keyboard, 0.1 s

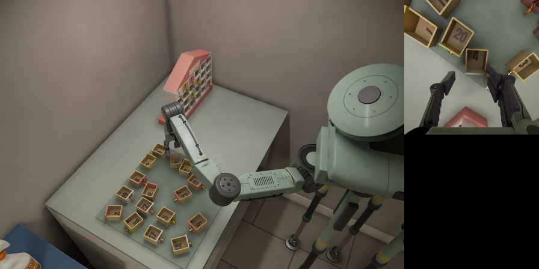R -127 1160 899, 0 100 4, -98 0 -18, 64. Base. Camera 1255, -1 76 65, 100 1 0

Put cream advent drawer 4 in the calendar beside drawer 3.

> a1 f1 s1
